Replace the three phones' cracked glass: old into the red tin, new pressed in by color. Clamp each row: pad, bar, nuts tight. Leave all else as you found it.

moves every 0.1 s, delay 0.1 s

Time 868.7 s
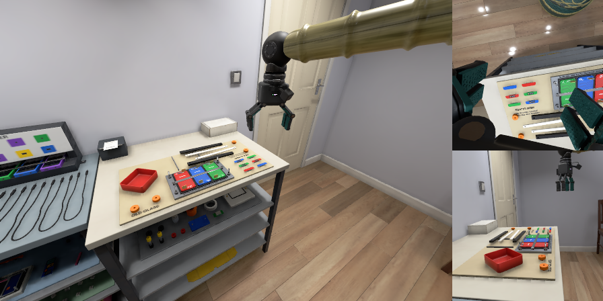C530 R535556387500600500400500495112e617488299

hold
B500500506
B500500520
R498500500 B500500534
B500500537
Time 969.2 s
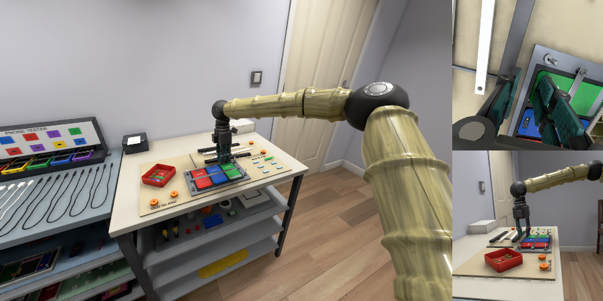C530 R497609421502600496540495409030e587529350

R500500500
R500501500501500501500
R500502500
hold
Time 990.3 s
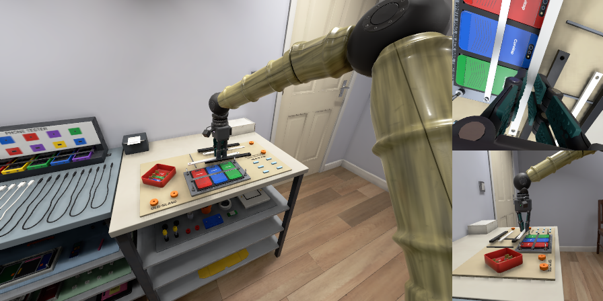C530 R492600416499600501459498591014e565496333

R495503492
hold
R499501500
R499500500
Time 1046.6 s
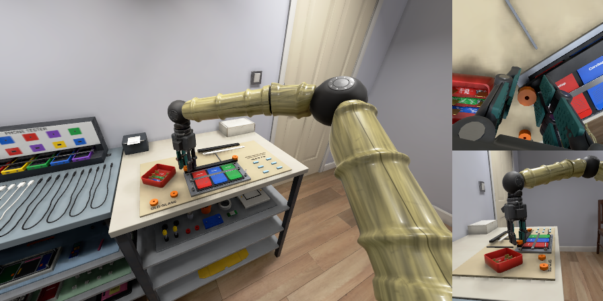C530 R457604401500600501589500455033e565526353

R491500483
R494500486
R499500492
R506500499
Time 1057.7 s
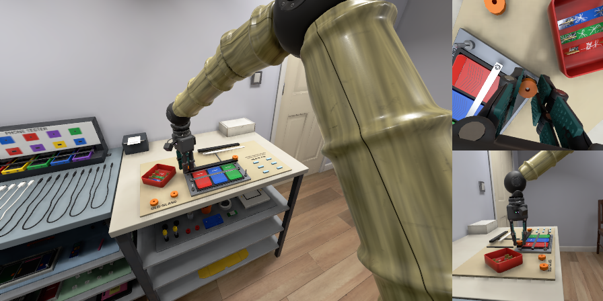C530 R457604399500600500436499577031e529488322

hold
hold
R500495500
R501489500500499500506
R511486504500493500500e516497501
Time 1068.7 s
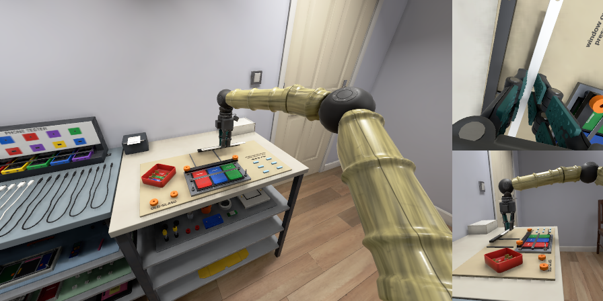C530 R498601446497600499540501408014e573532355

R497494436e533473478
R497498435500501499500e530476478
R496499435e525477479
R496500436e521479480
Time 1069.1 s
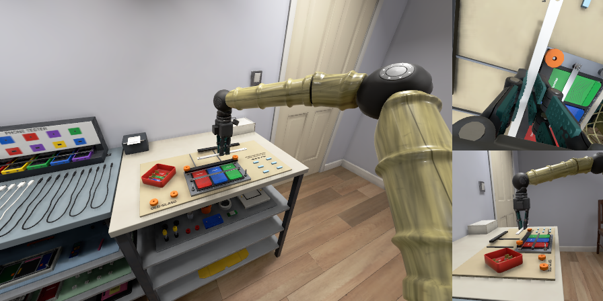C530 R496599419498600501539502408014e587519345

R497501439499500499500e518482481
R497502445e514485484
R497503454e510488487
R498504465e507491491
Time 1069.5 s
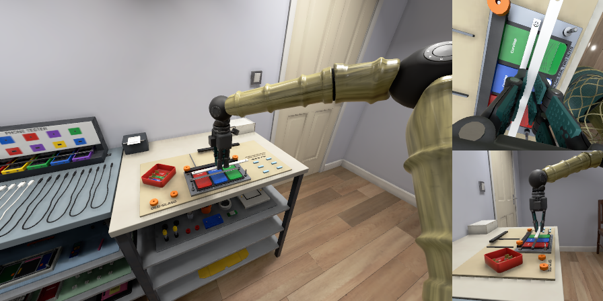C530 R495599394499600502539502408014e595511337

R499506478e504497496
R499506489500501500500e501500499
R499504496
hold
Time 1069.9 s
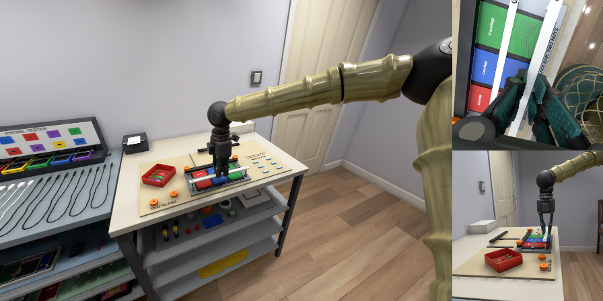C530 R494602385499600501538502408014e597509334

R500500499
hold
hold
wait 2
R499501501
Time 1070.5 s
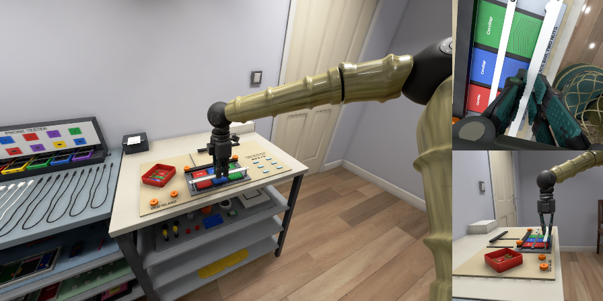C530 R494602385499600501538502408014e597509334

R499502501
R500504500
R500505499
R500505499
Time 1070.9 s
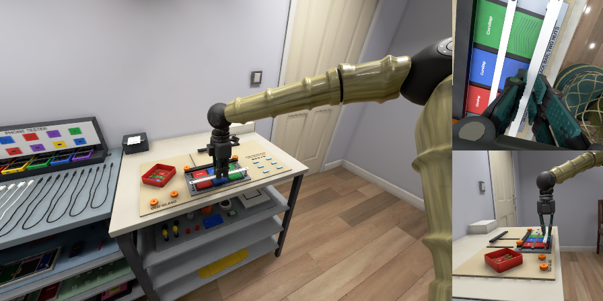C530 R494603385499600501538501408014e597509334

R500505500
R500505500
R499504500
R499504500
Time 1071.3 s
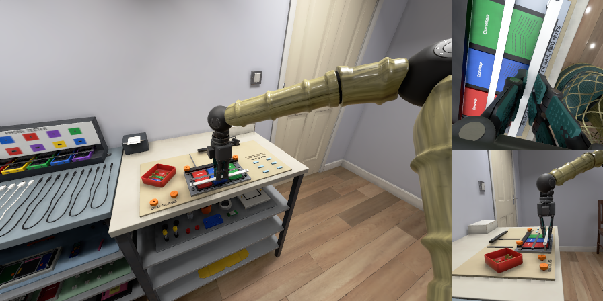C530 R494605385499600501538501408014e597509335

R500505500
R500505500
R500504500
hold
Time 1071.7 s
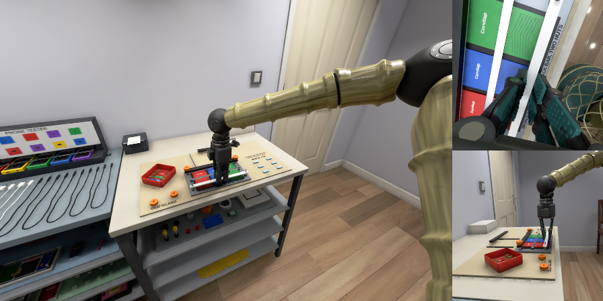C530 R494607385499600501538501408014e597510335

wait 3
R499501500
R499503500
R500504500
R500503500500500500510
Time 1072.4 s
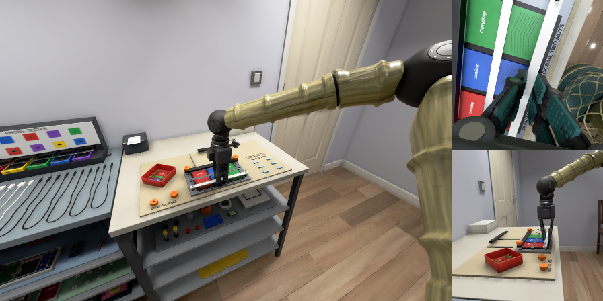C530 R494608385499600501538501408014e596510336

R500501500500500500508
hold
hold
hold
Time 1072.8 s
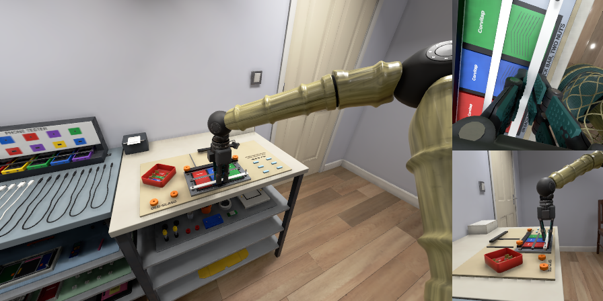C530 R494609386499600501538501408014e596511336

hold
hold
hold
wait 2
R500494500
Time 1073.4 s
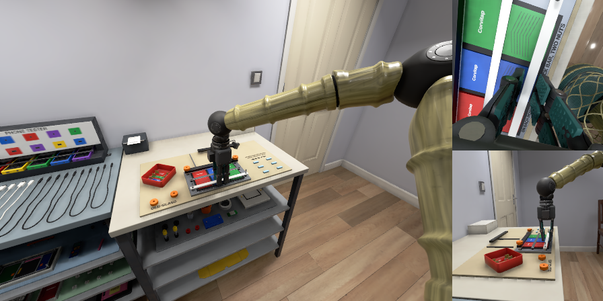C530 R494609385499600501538501408022e596511336

R499488504
R498484518e497502503
R498485534499500500512e493508509
R497490547e487512514
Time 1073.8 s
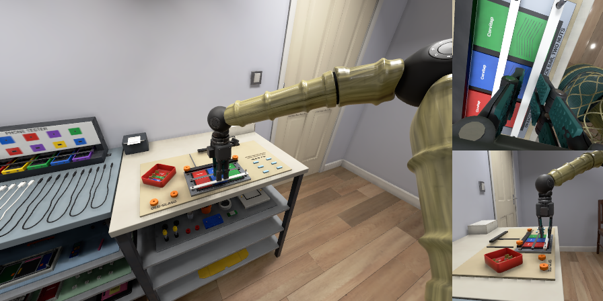C530 R494605389499600501538502408022e596510336

R496495555e481515517
R496498558e478518519
R496500559501500501500e476519520
R496500559e473520520
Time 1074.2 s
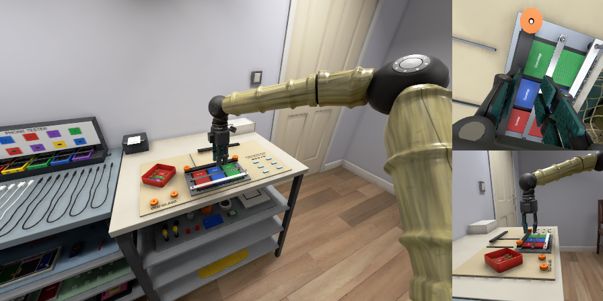C530 R493602412499600500538500408034e588517343

R496500559e470522520
R495501559500500501500e466525520
R495501558e462526520
R496502554e462526517
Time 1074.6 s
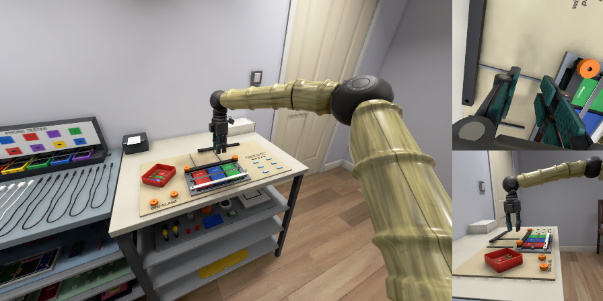C530 R491602437497600499538500408034e575527352

R496503548e462526515
R497504539e466525512
R497505530
R498506518
